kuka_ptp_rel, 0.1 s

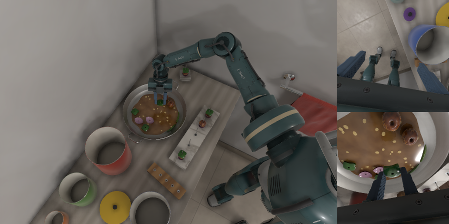R joints 31 103 -73 74 -37 61 -111, 265 -618 92, 19 36 -91, -88 48 0, 32. L joints 98 9 -82 76 96 -101 69, 480 -11 302, 0 0 -100, 0 -100 0, 110. Torso joints 479. Base. Camera 474 -89 1083, -20 -41 -89, -91 42 1

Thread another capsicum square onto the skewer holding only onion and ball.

R: PTP_REL {A1 0.36, A2 1.46, A3 -0.30, A4 2.78, A5 -1.16, A6 0.73, A7 -2.38}
R: GRIP(30.7)
L: PTP_REL {A1 0.00, A2 0.01, A3 0.01, A4 -0.06, A5 0.01, A6 -0.01, A7 -0.06}
